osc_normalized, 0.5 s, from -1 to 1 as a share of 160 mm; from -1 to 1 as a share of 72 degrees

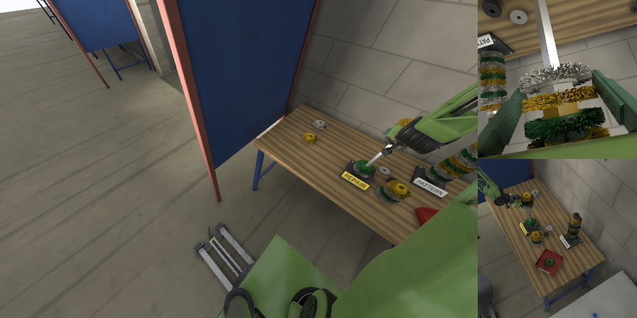R 810 49 301, 78 -5 -63, 6 100 0, 95. Base. Camera -5 244 801, 44 40 -81, 67 -74 0

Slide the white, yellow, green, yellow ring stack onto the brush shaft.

[0.000, 0.001, -0.317, 0.000, 0.000, 0.000, -0.69, 0.000, 0.000, 0.000]
